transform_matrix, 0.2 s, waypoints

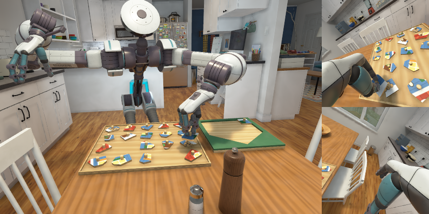R 520 -537 313, 0 1 -100, 82 -57 0, 119, tips 21 -14 152, 30 130 154, 6 130 155. L 814 34 85, 0 1 -100, -23 97 1, 0, tips 22 -43 153, 24 -70 155, 9 -54 81. Base. Camera 1424 -270 407, -91 28 -31, 30 95 -4
right matrix: 0.568 0.823 0.003 0.520 0.823 -0.568 0.005 -0.537 0.006 -0.001 -1.000 0.313; gripper: 0.119; thumb: 0.021 -0.014 0.152; index: 0.030 0.130 0.154; middle: 0.006 0.130 0.155
left matrix: -0.972 -0.234 0.001 0.814 -0.234 0.972 0.007 0.034 -0.002 0.007 -1.000 0.085; gripper: 0.000; thumb: 0.022 -0.043 0.153; index: 0.024 -0.070 0.155; middle: 0.009 -0.054 0.081
base: 0.000 0.000 0.000

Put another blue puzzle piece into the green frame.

right matrix: 0.569 0.823 0.002 0.519 0.823 -0.569 0.004 -0.537 0.004 -0.001 -1.000 0.313
left matrix: -0.933 -0.359 -0.012 0.786 -0.359 0.933 0.003 0.101 0.010 0.007 -1.000 0.084; thumb: 0.022 -0.051 0.150; index: 0.025 -0.063 0.152; middle: 0.009 -0.055 0.080
